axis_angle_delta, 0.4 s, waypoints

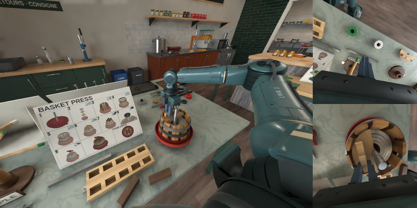R 462 -337 156, -1 0 -100, -100 0 1, 15. L 339 398 253, 0 0 -100, -23 97 0, 0. Base. Camera 105 -45 527, 71 -42 -57, -51 -86 0

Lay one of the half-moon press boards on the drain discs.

right position: 0.0 0.0 -1.8; rotation: -0.85 0.52 0.04 0.6; gripper: 2.5
left position: 0.1 0.0 0.0
base: 0.0 0.0 0.0
